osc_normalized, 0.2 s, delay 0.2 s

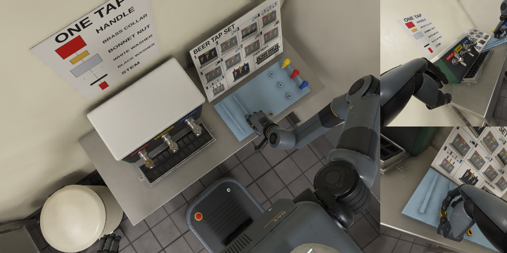R 336 -329 825, 1 0 -100, 97 -25 1, 3, tips 17 32 107, 25 59 109, 6 44 65, -13 41 58. L 330 371 976, 37 -39 -84, -61 59 -54, 22, tips 17 -27 123, 25 -66 124, 6 -66 125, -14 -66 121. Base. Camera 316 44 2107, 15 -13 -98, -65 -76 0

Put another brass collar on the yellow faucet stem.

[0.047, 0.155, 0.202, 0.000, 0.010, 0.021, 1.00, 0.000, 0.000, 0.000, 0.000, 0.000, 0.000, 0.000, 0.006, -0.007, 0.000, 0.000, 0.000, 0.000, 0.000, 0.000, 0.000, 0.000, 0.000, 0.54, 0.000, 0.000, 0.000, 0.000, 0.000, 0.000, 0.000, 0.000, 0.000, 0.000, 0.000, 0.000, 0.000, 0.000, 0.000]
